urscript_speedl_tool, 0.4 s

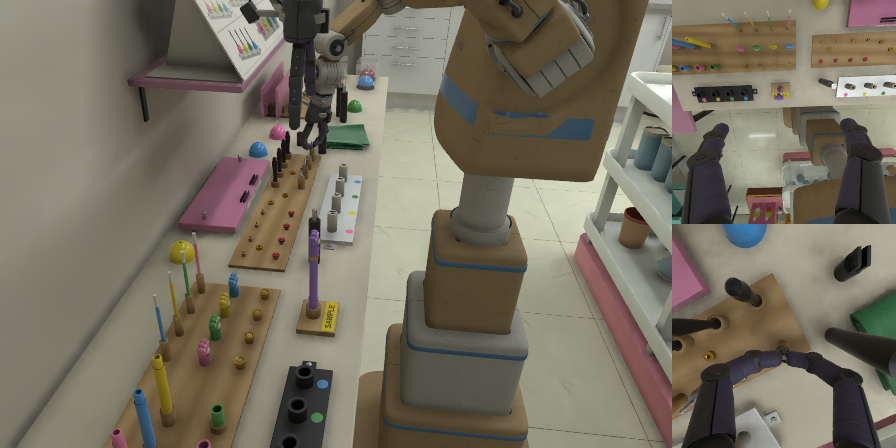R -52 631 1458, -17 98 12, 59 0 80, 2, tips 0 -10 131, 0 9 131. L -41 268 788, 0 100 0, 11 0 99, 126, tips 0 75 146, 0 -74 147. Base. Camera 677, 2 52 85, 100 -3 0

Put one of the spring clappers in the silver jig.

speedl(in_tool([0.003, 0.001, -0.012, 0.00, 0.00, 0.00]), a=5) # right
rq_move(255) # right
set_thumb([0.000, 0.009, -0.003]) # right
set_index([0.000, -0.008, -0.004]) # right
speedl(in_tool([0.000, 0.000, 0.000, 0.00, 0.00, 0.00]), a=5) # left
rq_move(0) # left
set_thumb([0.000, 0.000, 0.000]) # left
set_index([0.000, 0.000, 0.000]) # left
set_base([0.000, 0.000, 0.000])
